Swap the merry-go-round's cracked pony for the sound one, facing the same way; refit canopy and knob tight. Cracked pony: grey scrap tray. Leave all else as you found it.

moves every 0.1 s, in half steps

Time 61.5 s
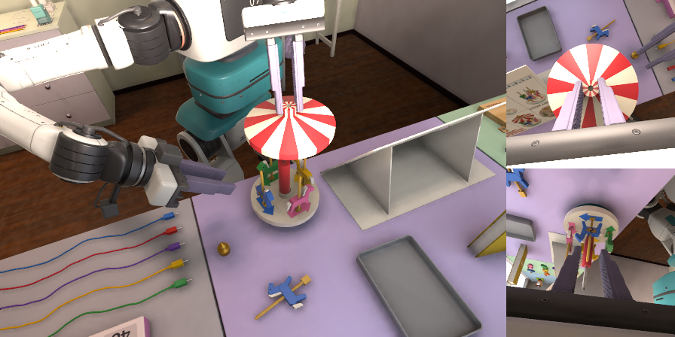C548 R470611338562570534452500588032e366554356 L505582355504591459401500490025e562543422

R500500500 L578498544
L585504549
L585502549
L582502549
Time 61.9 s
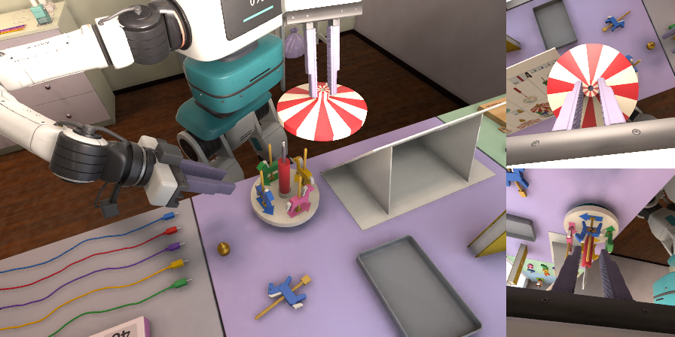C548 R470611338562570534452500588032e366554356 L520582364504591459400500490025e576547435

L582502549
R505500503 L580502546
R515500508 L573502541
R528500515 L554502531
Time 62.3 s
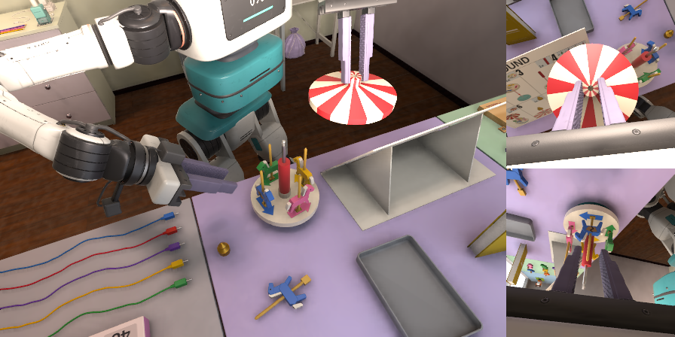C548 R472611339562570534452500588032e366554355 L540582376504591459400500490025e587551451

R539500519 L531500519
R543500524 L514500507
R542500522 L505500503
R531498516
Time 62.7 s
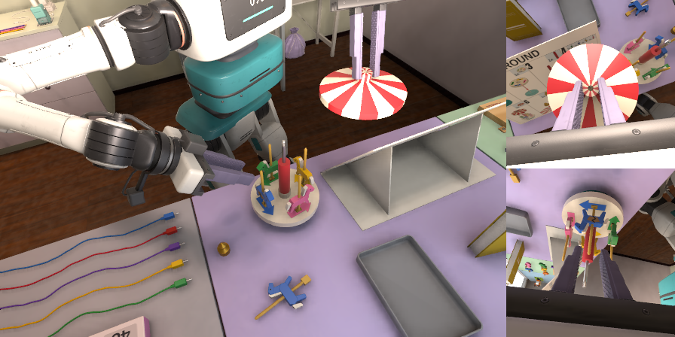C548 R481611343562571534452500588032e370555350 L545583378504591459401500490025e589552456

R518498509 L500498500
R507500505
R503502503
hold
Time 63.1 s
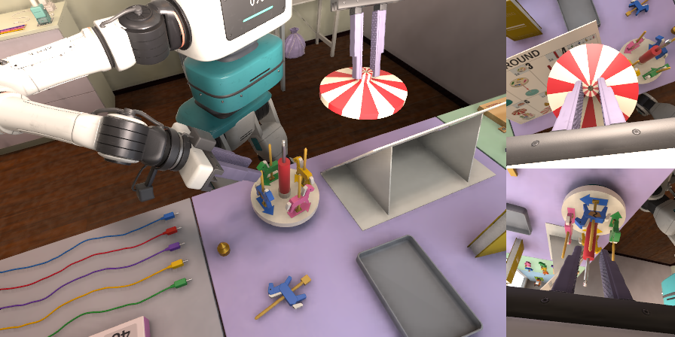C548 R483611345562571534452500588032e371555348 L545583378504591459401500490025e589552456

hold
hold
R503506500
R507516502500498500500
R510524502500496500500
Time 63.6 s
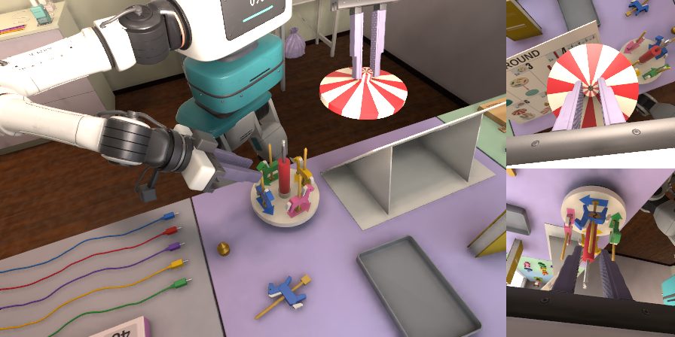C548 R484613345562570534452500588032e372556347 L545583378504591459401500490025e589552456

R511528504
R512530505
R509526505
R507518505
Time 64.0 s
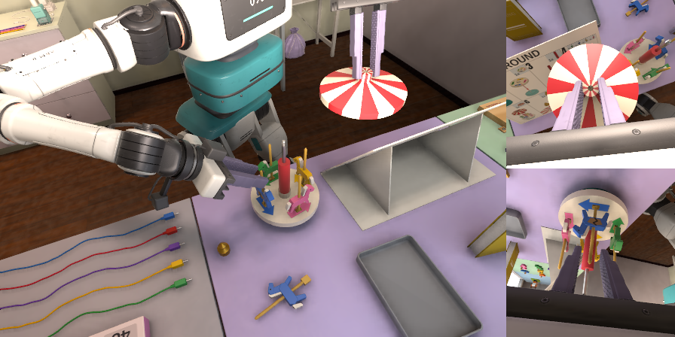C548 R487619346562570535451500587032e375557344 L545583378504591459401500490025e589552456

R504510502
R503504500
R500502500
hold
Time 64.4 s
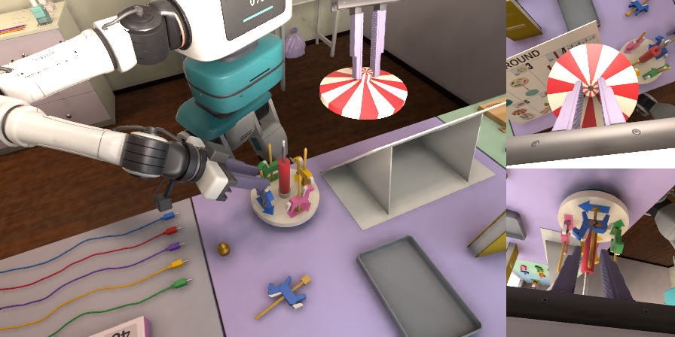C548 R487621346562570535451500587032e375557343 L545583378504591459401500490025e589552456

R500500500500498500468
hold
hold
hold
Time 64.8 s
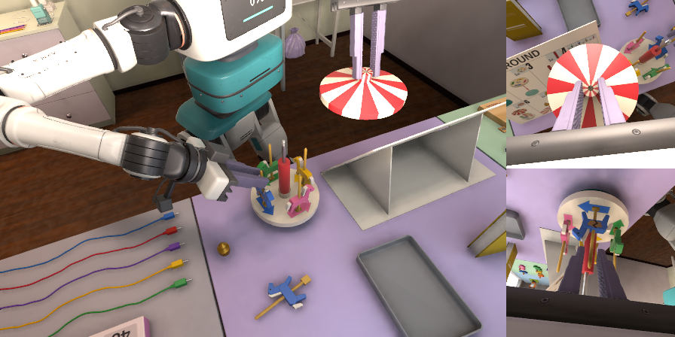C548 R487621346561570536450500587011e375557343 L545583378504591459401500490025e589552456

hold
hold
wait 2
R500496500
R500490500
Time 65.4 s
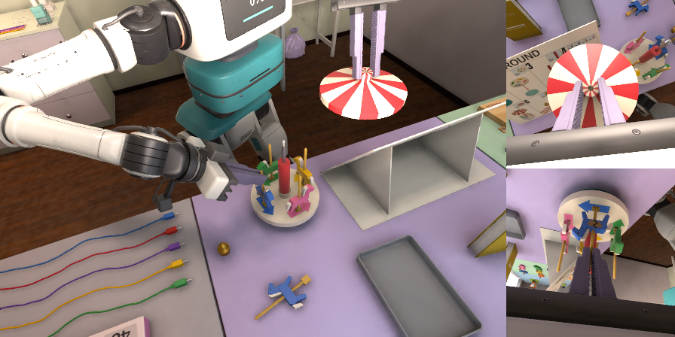C548 R487620346561570536450500587005e375557343 L545583378504591459401500490025e589552456

R500484500
R498480501
R498482501
R500484500
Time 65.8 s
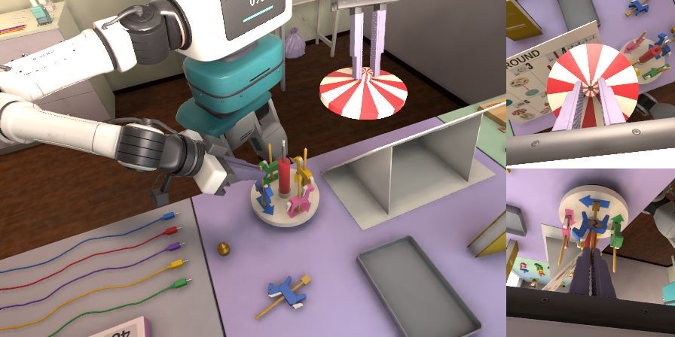C548 R487617346561571535450500587005e375557344 L545583378504591459401500490025e589552456

R500476500
R500468500496498501500
R500464500487492500500
R500462497476484499500
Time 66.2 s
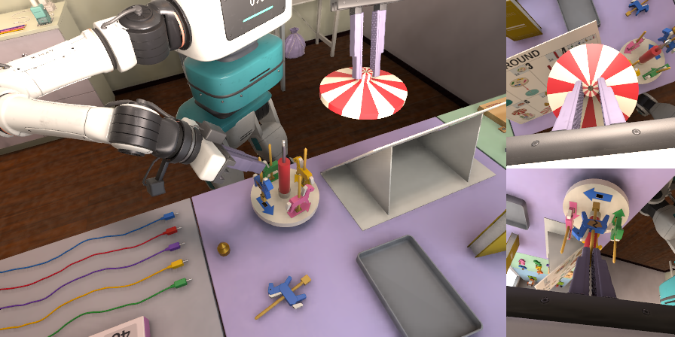C548 R487610346560572534448504585005e374556344 L545583378504591459401500490025e589552456

R505466493466476500500
R511472488459468500500
R529480476456466503500
R550488464457466504500
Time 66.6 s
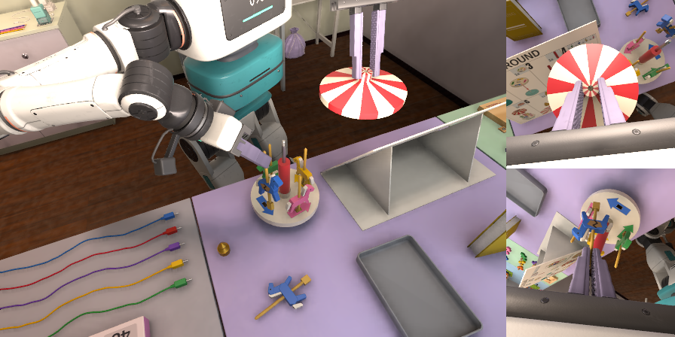C548 R492604342552583522428529563005e380558338 L545583378504591459401500490025e589552456

R568496454460464505500
R577502449461464506500e608506433
R582504448461464509500e612496444
R580502446461462509500
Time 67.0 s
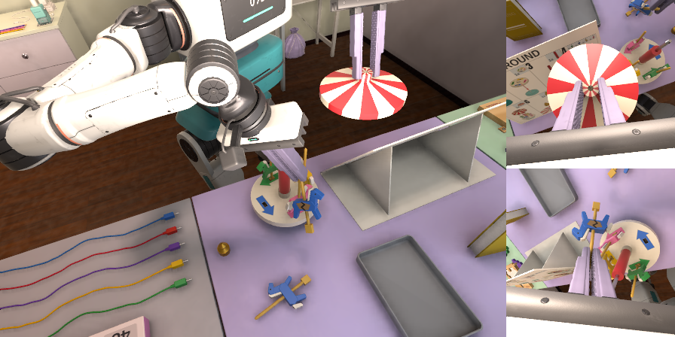C548 R509604331542590510412537530005e404559324 L545583378504591459401500490025e588552456

R579502448463462512500
R579502448465462514500
R580504446466460512500
R579506445467460514500
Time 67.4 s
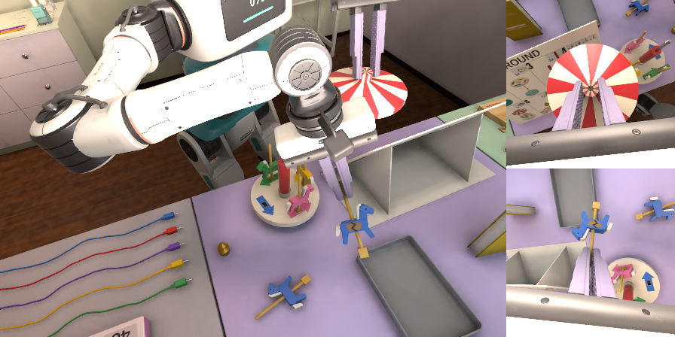C548 R526604319531595497405530493005e429558319 L545583378504591459401500490025e588552456

R574514449472464516500
R570522453474466516500
R567536455477470514500
R561550457481474511500
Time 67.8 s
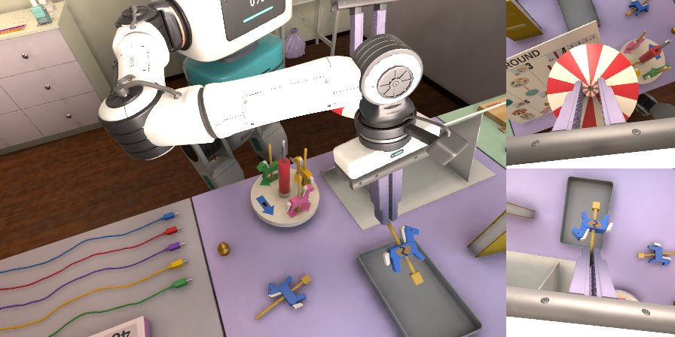C548 R542610309521597487408515465005e452556321 L545583378504591459401500490025e588552456

R555564463483476511500
R552570465486480509500
R547572466489482509500
R541568468491484508500
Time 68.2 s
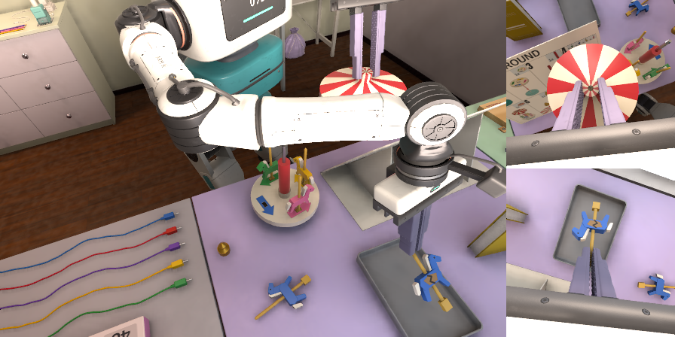C548 R553625302515597481414504450005e467560327 L545583378504591459401500490025e589552456

R531552477491490505500
R517532486494494502500
R506516492
R502506496
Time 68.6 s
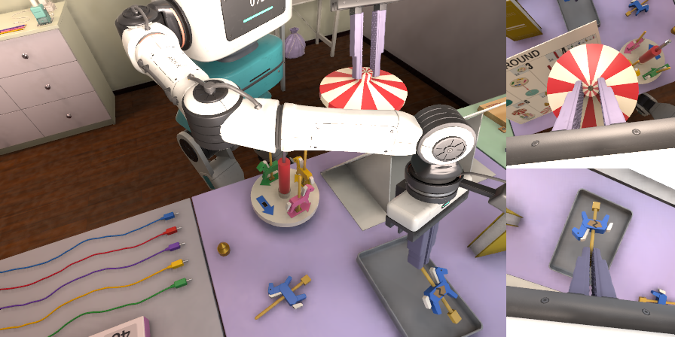C548 R556631299514597478416500446005e474564331 L545583378504591459401500490025e588552456

R502502499500500500500
hold
hold
hold
R500512500500500500506
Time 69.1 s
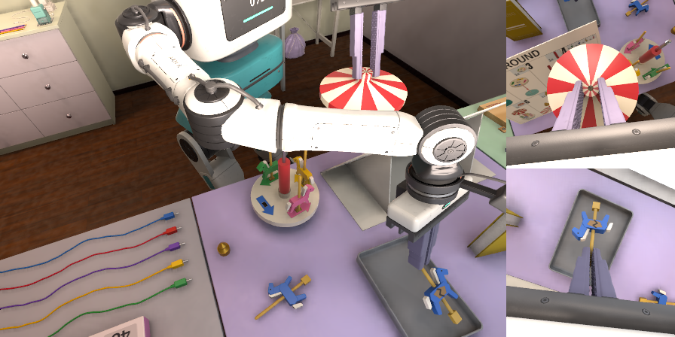C548 R557631299514597478416500446005e474564332 L545583378504591459401500490025e589552456

R500526500
R501534502
R500534500
R497534503
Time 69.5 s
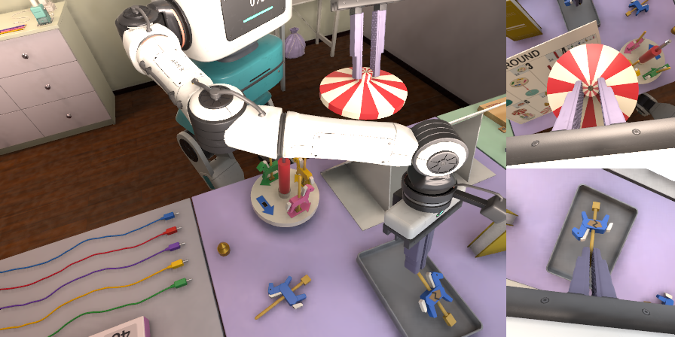C548 R557637300514597479416500446005e475567332 L545583378504591459401500490025e589552456

R495534507499500498506
R492534509
R493534511
R495534509501500502506
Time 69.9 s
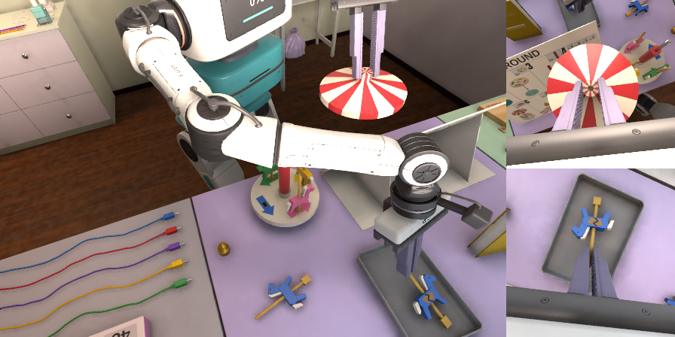C548 R556645301515596477416500446005e473570332 L545583378504591459401500490025e589552456

R494534508
R495532507
R497528505
R498520504
